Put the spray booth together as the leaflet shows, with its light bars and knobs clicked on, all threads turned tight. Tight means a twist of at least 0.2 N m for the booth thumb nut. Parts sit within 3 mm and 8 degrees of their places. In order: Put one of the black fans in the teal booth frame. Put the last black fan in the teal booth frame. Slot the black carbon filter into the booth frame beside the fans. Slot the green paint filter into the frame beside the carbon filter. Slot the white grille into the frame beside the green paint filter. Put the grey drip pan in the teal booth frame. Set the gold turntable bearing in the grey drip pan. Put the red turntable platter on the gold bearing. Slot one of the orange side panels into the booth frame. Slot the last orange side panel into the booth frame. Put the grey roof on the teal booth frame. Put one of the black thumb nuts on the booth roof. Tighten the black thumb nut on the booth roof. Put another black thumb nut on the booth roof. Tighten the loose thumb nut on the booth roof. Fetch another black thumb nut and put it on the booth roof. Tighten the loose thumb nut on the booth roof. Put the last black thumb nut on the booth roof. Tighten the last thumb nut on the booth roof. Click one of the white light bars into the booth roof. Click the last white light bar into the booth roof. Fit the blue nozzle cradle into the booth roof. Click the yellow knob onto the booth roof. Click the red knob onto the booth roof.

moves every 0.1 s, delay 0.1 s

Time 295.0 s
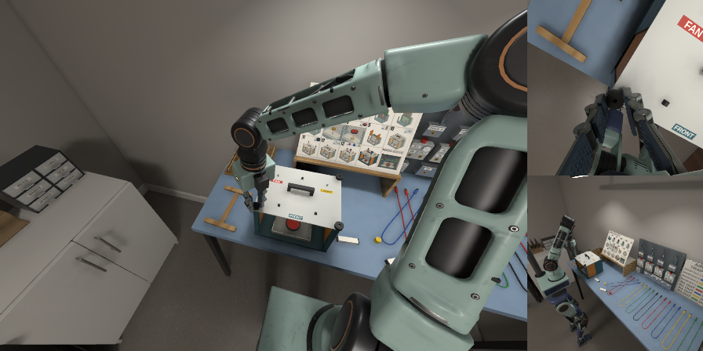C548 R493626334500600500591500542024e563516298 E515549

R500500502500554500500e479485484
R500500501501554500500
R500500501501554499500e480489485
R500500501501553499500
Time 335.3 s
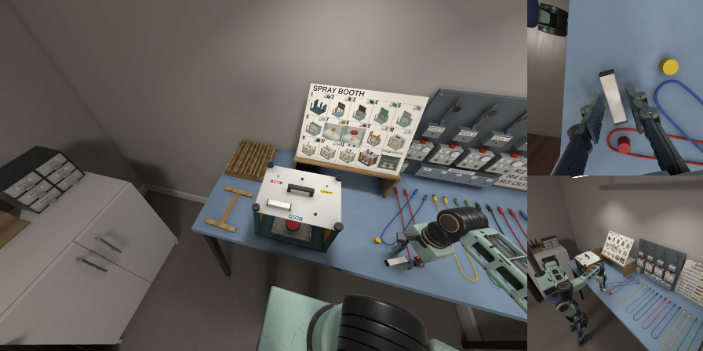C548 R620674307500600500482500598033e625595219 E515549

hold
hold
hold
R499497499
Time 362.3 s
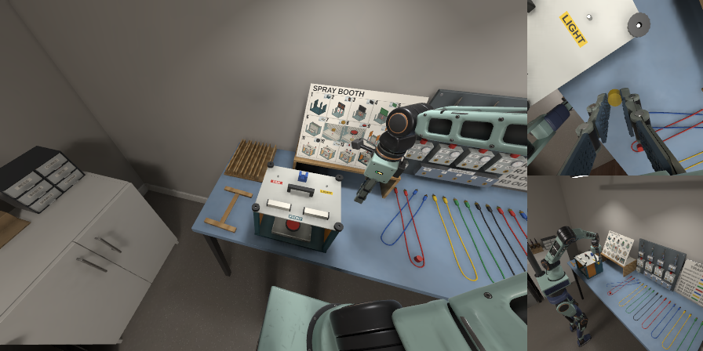C548 R578626345500600500555500584019e602524265 E515549

R461473524500510500500
R460476524500511501500
R462483522500511501500
R476504514501507500500
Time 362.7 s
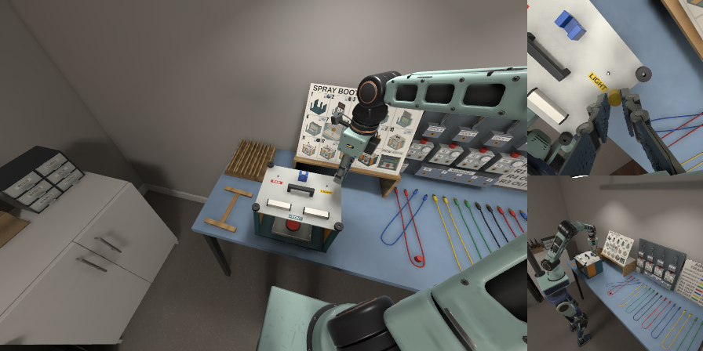C548 R561614355500600499568500574019e592519275 E515549

R492524505501502500500e503508514
R500521500
hold
hold
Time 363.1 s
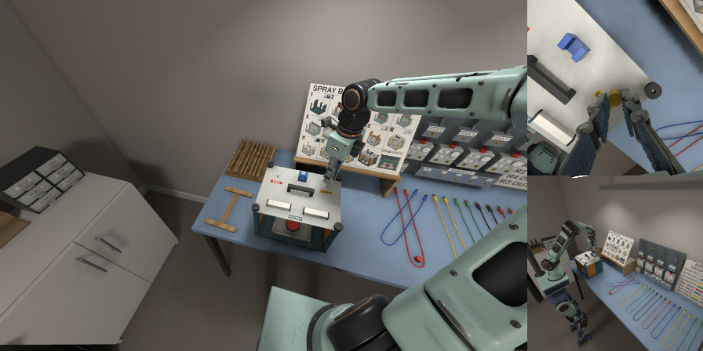C549 R556621357500600500571500571019e590521282 E515549

R500500500
hold
hold
hold
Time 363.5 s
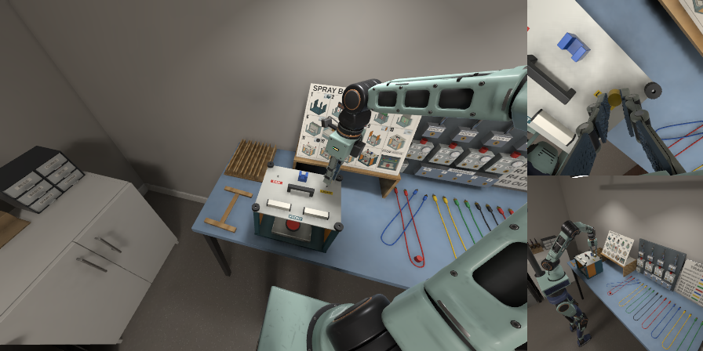C548 R556621357500600500571500571019e590521281 E515549

R500505500
R501509500
R501509500
R500508500
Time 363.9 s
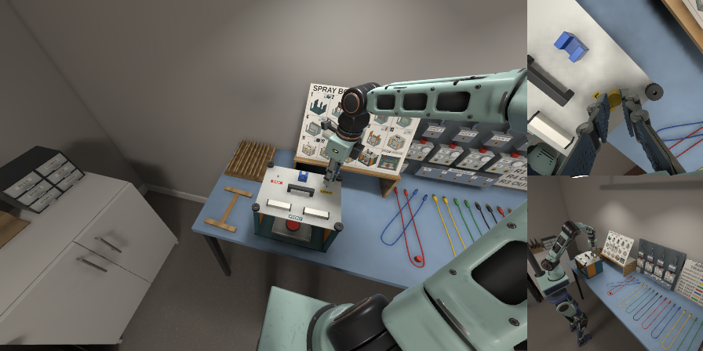C548 R557623357500600500571500571019e590521282 E515549

R500507500
R500507501
R500506500
R500505500
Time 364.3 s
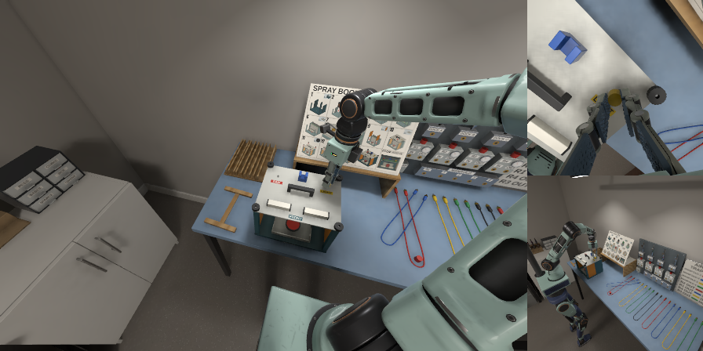C548 R557626357500600500571500571019e591522284 E515549

hold
hold
R500504500
R500507500
R500509500
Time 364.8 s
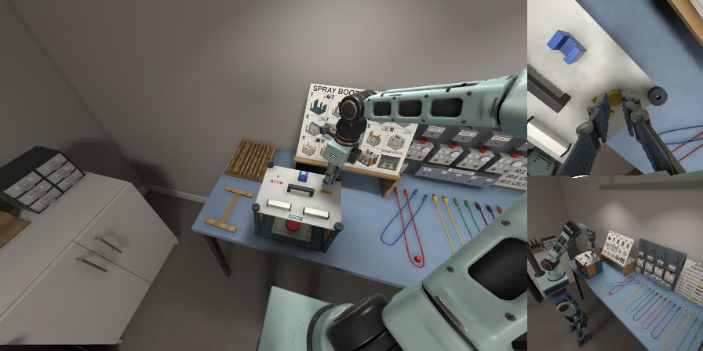C548 R557627358500600500571500571019e591523284 E515549

R500511500
hold
hold
R500506500
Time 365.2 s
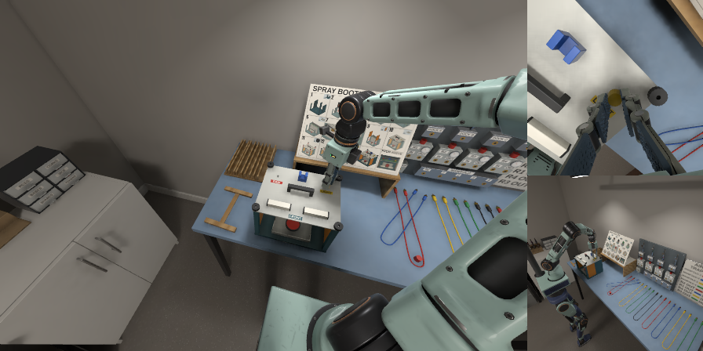C548 R557627358500600501571499571019e591523285 E515549

R500502500
R500499500
R500497500
hold
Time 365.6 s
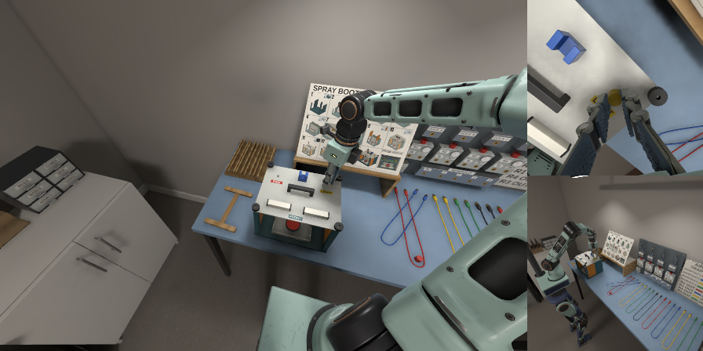C548 R557627357500600500571500571019e591522284 E515549

hold
R500497500500500500513
hold
R500497500
hold
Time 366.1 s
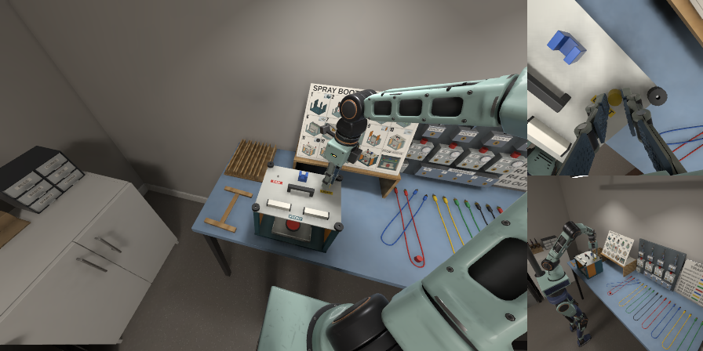C548 R557626357500600500571500571027e591522284 E515549

hold
hold
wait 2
R511486492500498500505e504496485
R523475484500496500500e507491470
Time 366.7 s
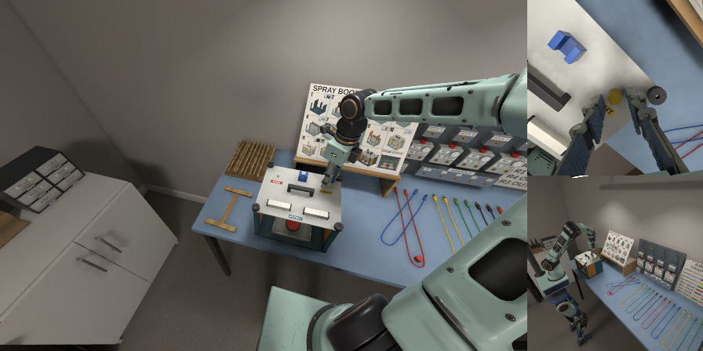C549 R557626357500600500570500571032e591522283 E515549

R534487475500494500500e512495465
R539508472500492500500
R542519471499492500500
R541520470499492500500
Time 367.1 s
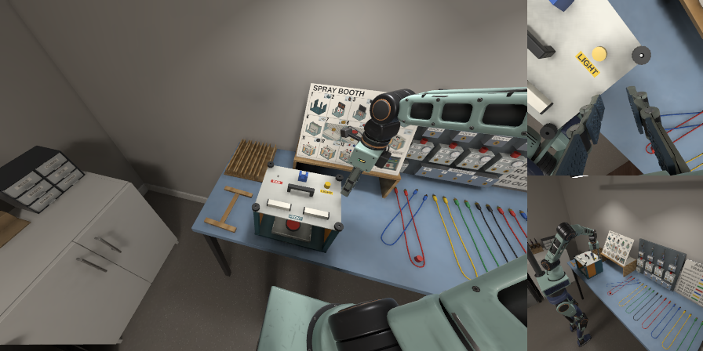C548 R573623346500600501563499578037e596520269 E515549

R540520471500492500500e519510470
R541520471500492500500e519512470
R541520471500492500500e515512471
R540520471500492500500e513513472
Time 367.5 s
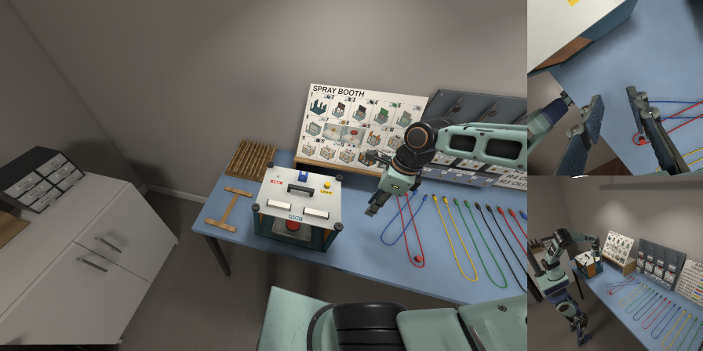C548 R591632334499600501553500585037e604525256 E515549

R540521470499492499500e513514472
R541521470499492499500
R541520471500492499500
R542520472500492499500
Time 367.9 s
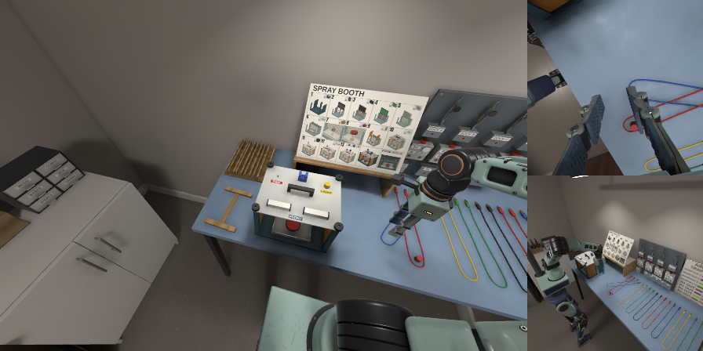C548 R609641321500600500542500591037e610531243 E515549

R541521472500492500500e510519476
R541522474500493500500e511522477
R541526479500494499500e512524485
R540530487500495499500e514525494
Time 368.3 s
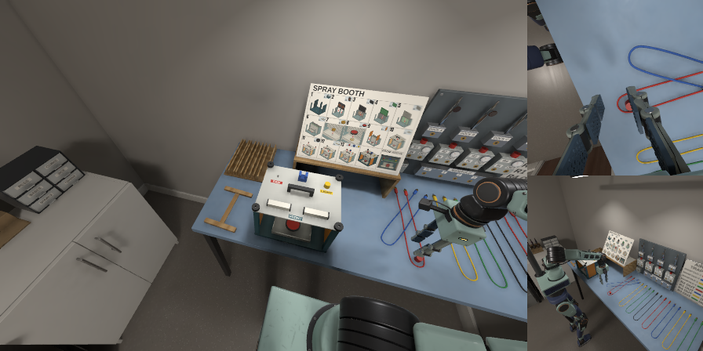C548 R627650309499600500531500595037e614539232 E515549

R535532499500497499500e516527506
R527530508e515525513
R515518508500499499500
R504505504
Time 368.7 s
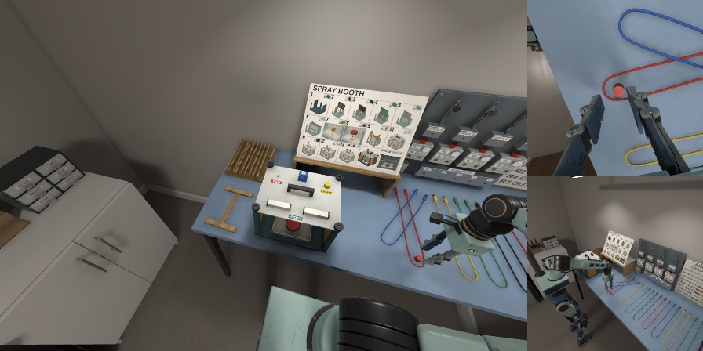C548 R641664309499600500527500596037e621551233 E515549

hold
hold
hold
hold
R501510500
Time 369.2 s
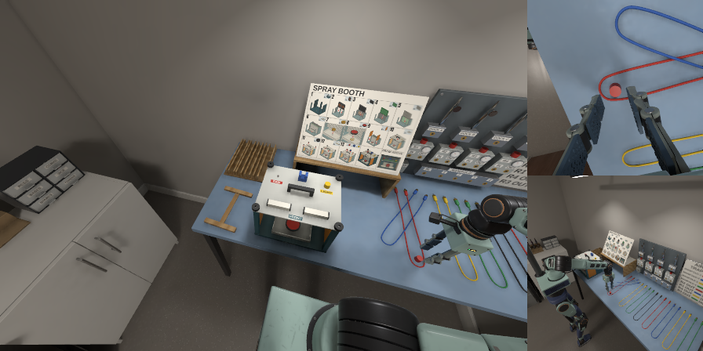C548 R641664309500600500526500596037e621552234 E515549

R501521500
R501524501
R501519500
R500511500
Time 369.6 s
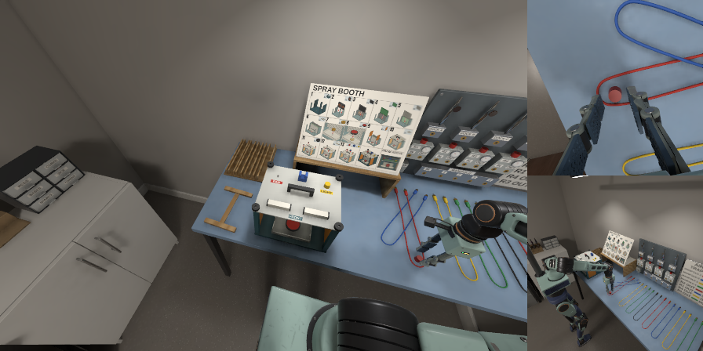C548 R642671309500600500526500596037e623556236 E515549

hold
hold
hold
R500500500500500500463
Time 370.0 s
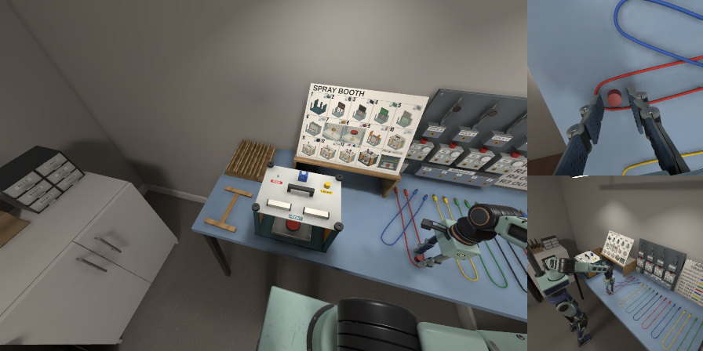C548 R642674309500600500526500596037e624557236 E515549

hold
hold
hold
hold
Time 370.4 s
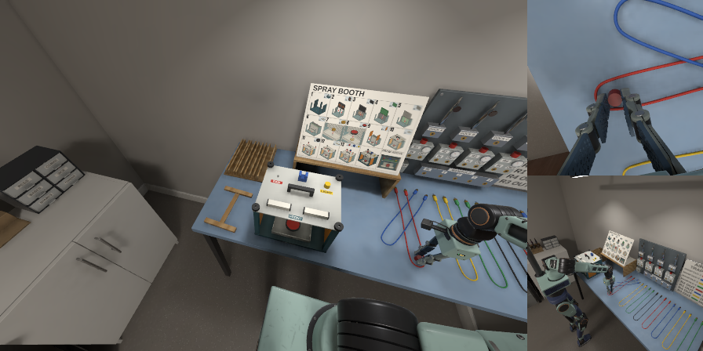C548 R642674309500600500526500596020e624557236 E515549

hold
R497488498e497494494
R491466494e490480487
R487451492e483468485
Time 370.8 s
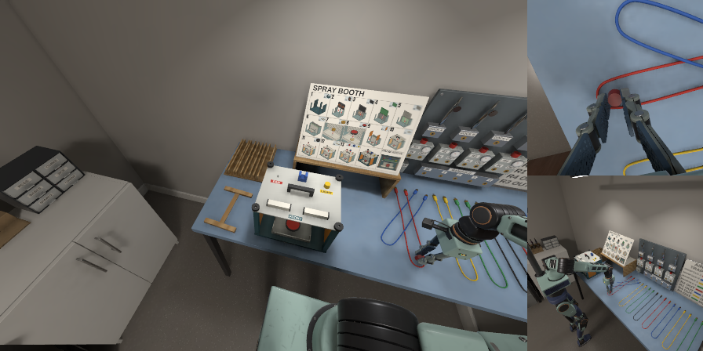C549 R640670309500600500526500596019e623556235 E515549

R485448493e480466486
R483451499e482471491
R480453509499499501500e485475499
R476460521499498501500
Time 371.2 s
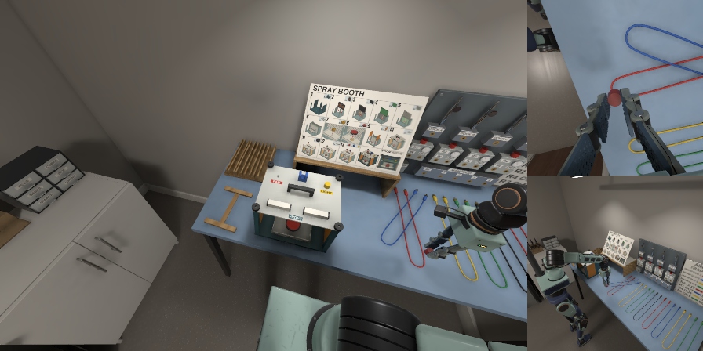C548 R634648307501600501526499596019e615542229 E515549

R473471534499498501500
R470479540500498501500
R467483540500497500500e500494531
R463485537500497500500
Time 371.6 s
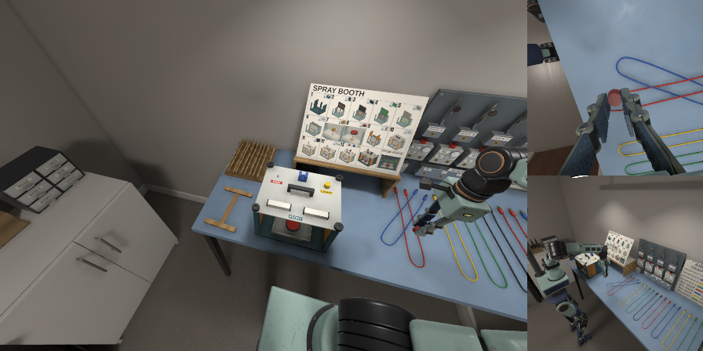C549 R621636322500600500523500597019e612535238 E515549

R460486535500497500500
R458485533501497501500
R458486530501497501500e493494527
R457486528500497501500e493495528
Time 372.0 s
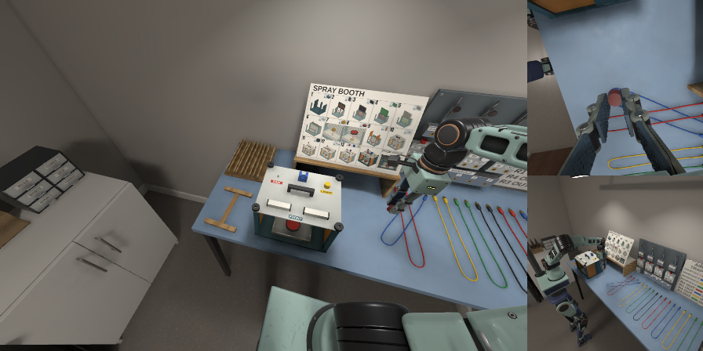C548 R603629337500600500519500598019e610531252 E515549

R456486527500497500500e491494529
R455486525500497500500e489493528
R452485522500497500500e487493528
R452485520500497501500
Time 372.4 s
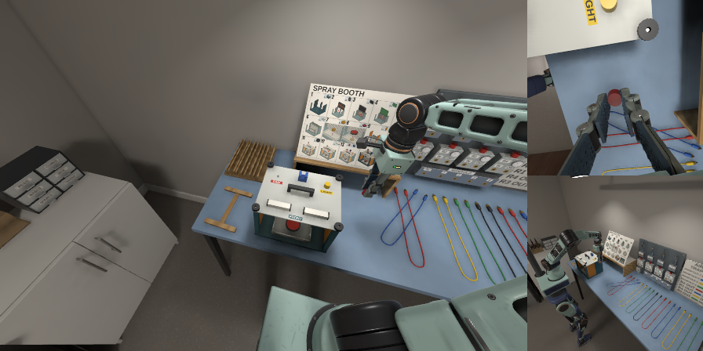C548 R584623348501600500514500599019e606528265 E515549

R451485518501497501500
R450486514501497500500
R448486511500497500500e482494523
R449486509500497501500
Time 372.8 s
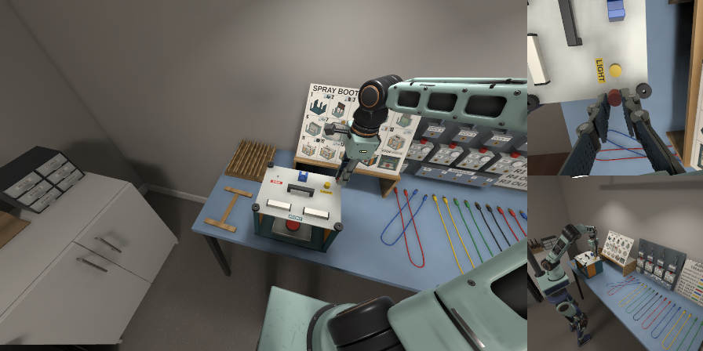C548 R562616355501600500510500600019e598524276 E515549

R449486507500497501500
R449486505500497500500
R447486504500497501500
R448487506500497501500e478499523
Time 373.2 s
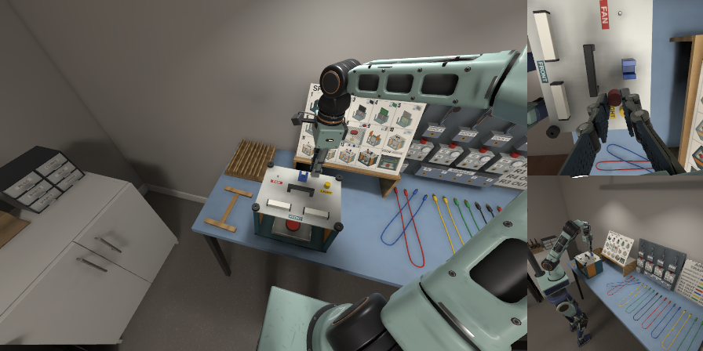C548 R539610358501600500505500600019e588521286 E515549

R448490509500497501500e477502527
R455501515500497500500e477507531
R464516524e479516536
R477528526501499501500
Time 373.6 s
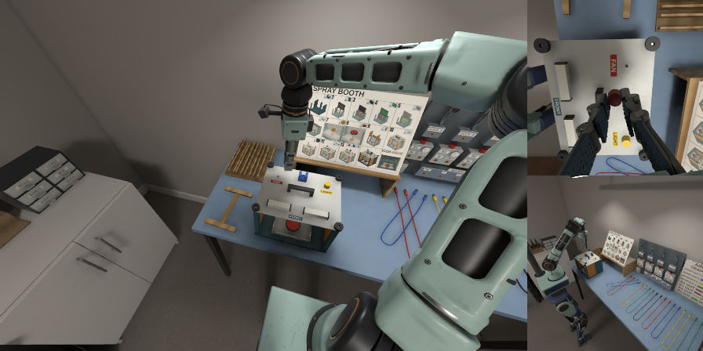C548 R518608363501600499501501600019e578522298 E515549

R490534518
R498527508
R501513503
hold
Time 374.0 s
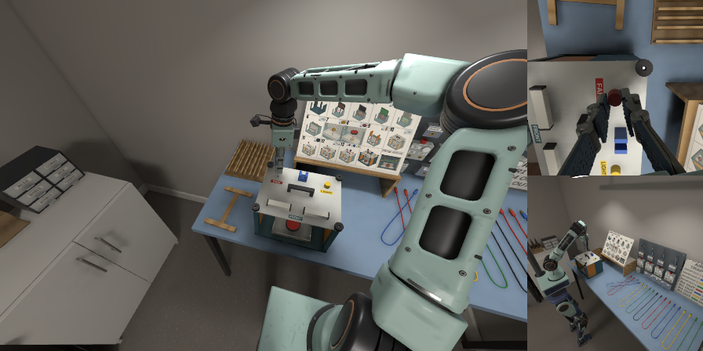C548 R513620369500600500500500600019e573529308 E515549

hold
hold
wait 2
R500505499
R500510498
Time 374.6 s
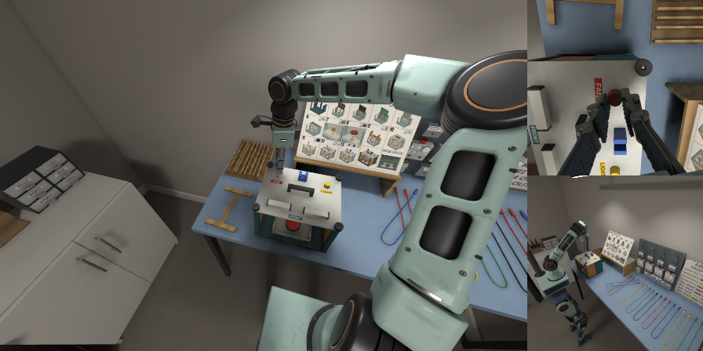C548 R513620369500600500500500600019e573529308 E515549

R500510499
R500507499
R500507499
R500507500
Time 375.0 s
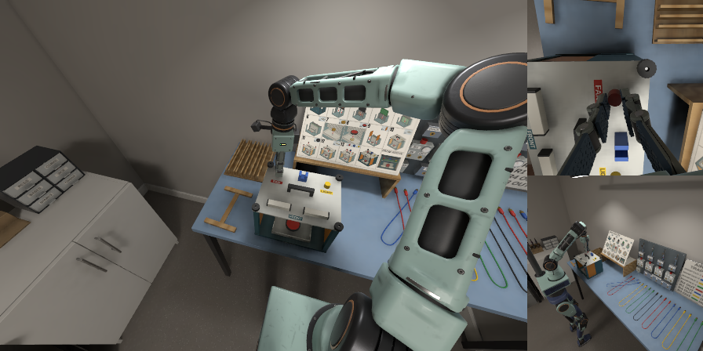C548 R513624369500600500500500600019e574530309 E515549

R500506500
R500505500
R500503500
hold
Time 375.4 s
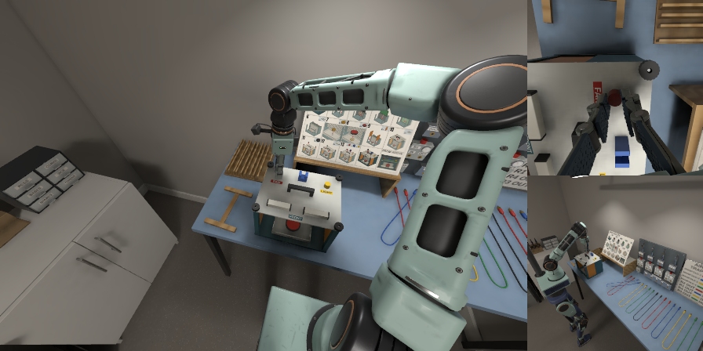C548 R513627369500600500500500600019e574531310 E515549

hold
R500504500
R500507500
R500509500
R500511500
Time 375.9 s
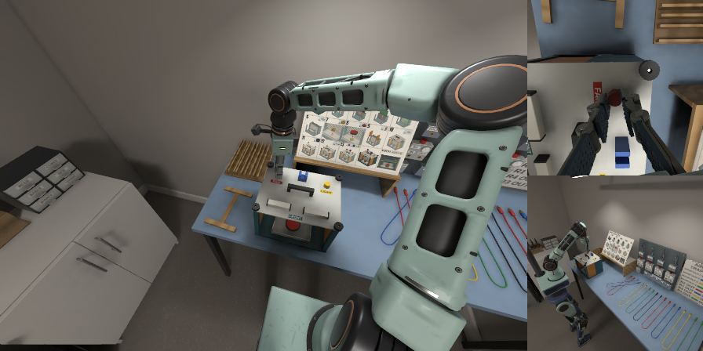C548 R513627369500600501500499600019e573531311 E515549

R500511500
hold
hold
R500507500e503505503
R500503500
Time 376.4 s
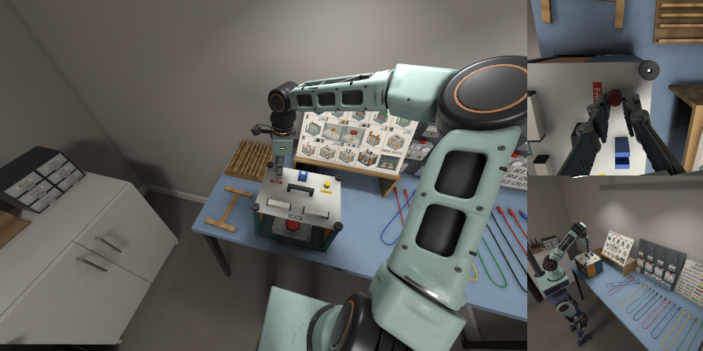C548 R513627370500600501500499600019e573531311 E515549

R500500500
R500498500
R500497500
hold
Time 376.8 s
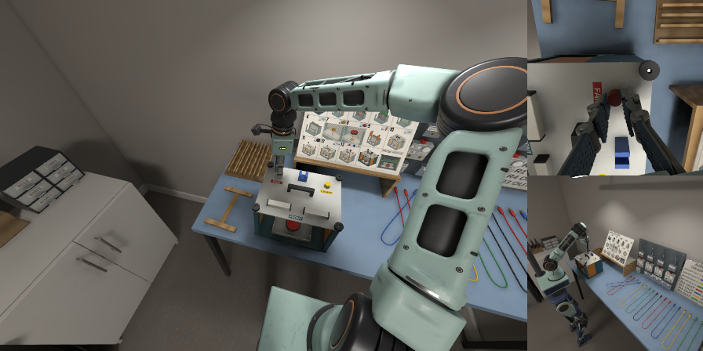C549 R513627369500600500500500600019e574532310 E515549

hold
R500497500500500500513
hold
hold
hold
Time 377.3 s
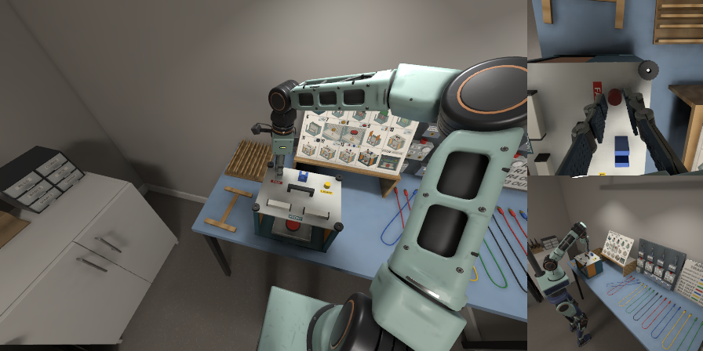C548 R513626369500600500500500600032e574532310 E515549

hold
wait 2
R505481488500501500519
R511463475500502500500
R522460469500504500500e514473460
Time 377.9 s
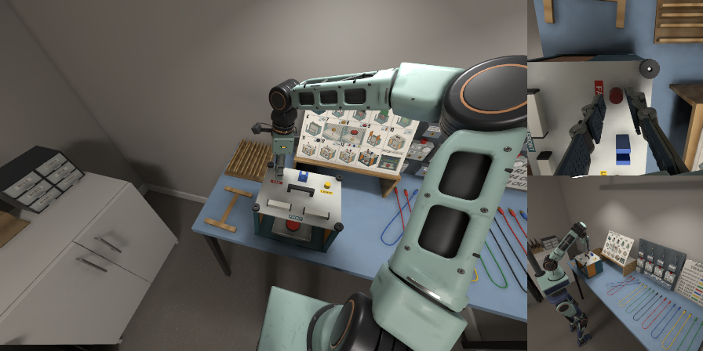C549 R514624367500600500501500600033e575529307 E515549

R532471471499508500500e518479458
R542482475499511500500e519483457
R548490477499513500500e518487457
R551495478499514500500e517490459
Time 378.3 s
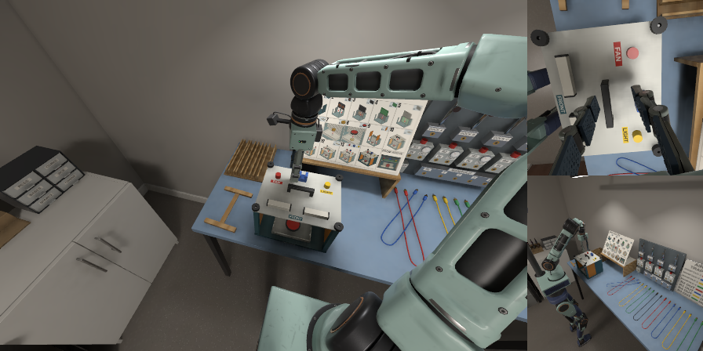C548 R527610355500600501511499599051e582519288 E515549

R551498480499515500500e515493461
R551498480499515499500e512495462
R551498480499514499500
R551497480499514500500
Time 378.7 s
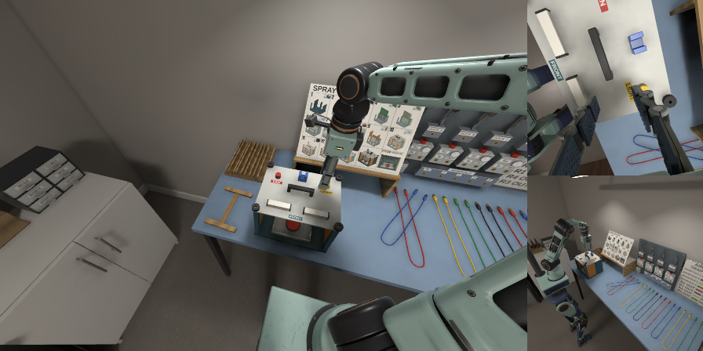C548 R549608346500600501533499594051e589515270 E515549

R551497480499514500500
R551498479499514499500
R549498480499514499500
R548497481499514499500e505503474
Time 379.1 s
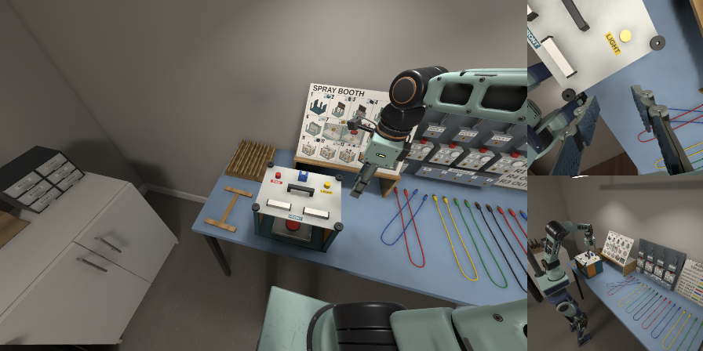C548 R572607337499600501552500585051e592515254 E515549

R547497482500513499500
R543498483500512499500
R536499486499510500500
R521499492499506500500
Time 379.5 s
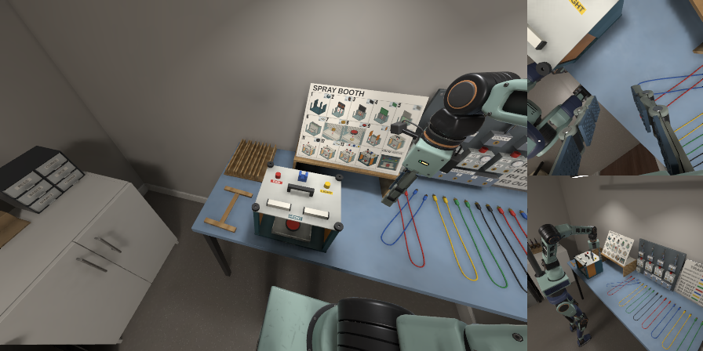C548 R592606329500600501568500573051e594516243 E515549

hold
R500500500
hold
hold
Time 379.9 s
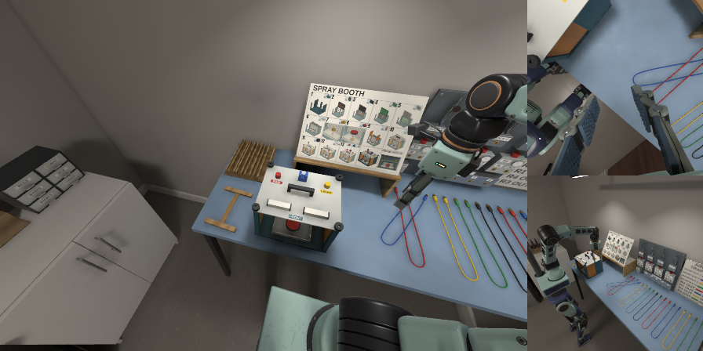C548 R598605327499600500572500569051e595516241 E515549

hold
hold
hold
hold
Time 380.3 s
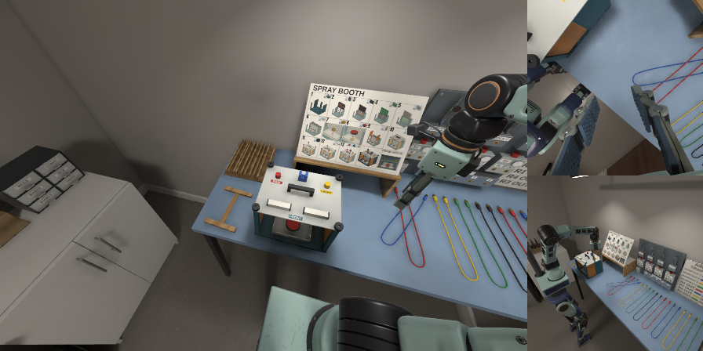C548 R598605327500600500572500569051e594516241 E515549

hold
hold
hold
hold
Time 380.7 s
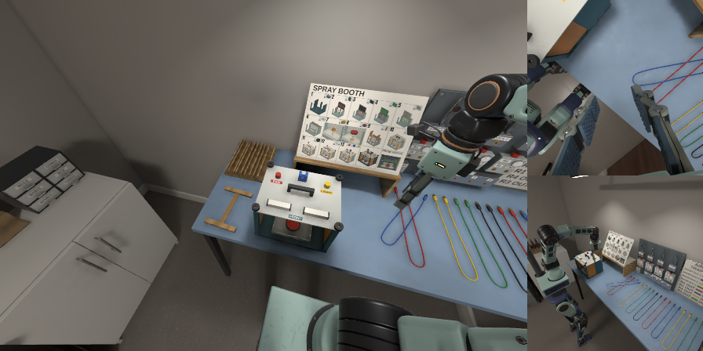C548 R598605327500600500572500569051e594516241 E515549

done
